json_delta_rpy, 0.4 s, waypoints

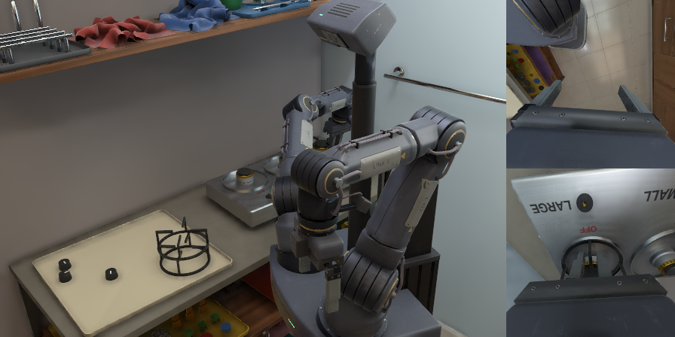R -307 -720 933, 7 -23 -97, 95 30 0, 22. L 216 305 1169, 0 0 -100, 0 100 0, 110. Base. Camera 531 1015 1781, -25 -86 -44, -95 30 -5

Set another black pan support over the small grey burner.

{"right": {"position": {"x": 1.3, "y": 1.6, "z": 20.8}, "rotation": {"roll": -0.1, "pitch": 0.1, "yaw": 0.1}, "grip": 0.25}, "left": {"position": {"x": -0.3, "y": 0.2, "z": 0.1}, "rotation": {"roll": -0.1, "pitch": 0.0, "yaw": 0.0}}, "base": {"forward": 1.0, "left": 0.1, "turn_left": 0.0}}
